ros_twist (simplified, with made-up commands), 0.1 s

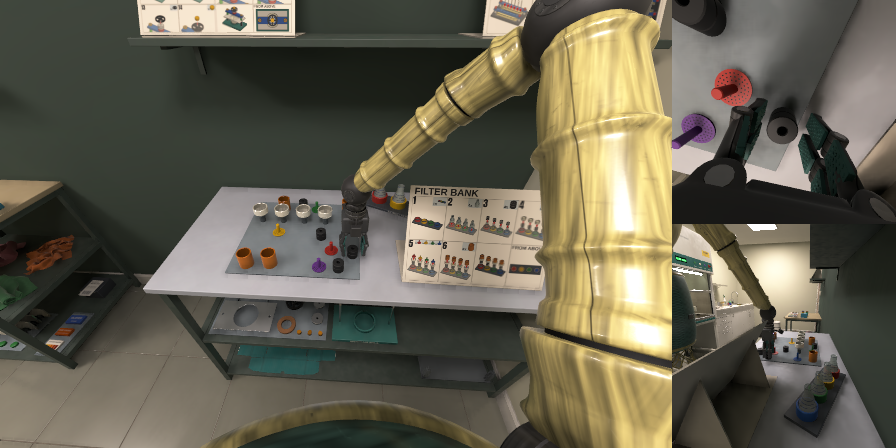R 695 -207 43, 0 0 -100, -20 -98 0, 54. Base. Head -13 40. Camera 134 -20 646, 75 -17 -65, -22 -98 0

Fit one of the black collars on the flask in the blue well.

twist: {linear: {x: 0.000, y: -0.004, z: -0.028}, angular: {x: 0.00, y: 0.00, z: 0.00}}
gripper: {position: 0.054}
cmd_vel: {linear: {x: 0.000, y: 0.000}, angular: {z: 0.00}}
head: {pan: 0.00, tilt: 0.00}
